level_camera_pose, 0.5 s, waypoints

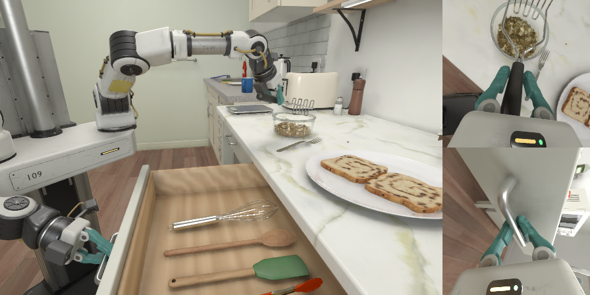R -218 350 352, 91 40 -10, 40 -91 6, 1. L 170 118 752, 44 80 40, 66 0 -75, 21. Camera 392, 0 35 94, 100 1 0
R446588338591540490540409506001 L543529438544580540566500425021

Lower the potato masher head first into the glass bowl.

R445587338591540490540409507000 L543529438544581539567500425000
